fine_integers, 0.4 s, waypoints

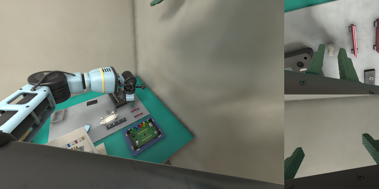R 632 53 1461, 76 56 -33, -17 -33 -93, 110. L 532 141 901, 0 0 -100, -97 -22 0, 26. Base. Camera 128 11 1417, 69 9 -71, 14 -99 0
63187,5342,146061,-18346,7442,-7320,11000,53243,14052,90086,-24544,19532,24,2563,0,0,0

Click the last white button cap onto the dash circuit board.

63193,5366,146095,-18367,7448,-7306,11000,53328,14065,89686,-24555,19519,0,0,-5,-22,2
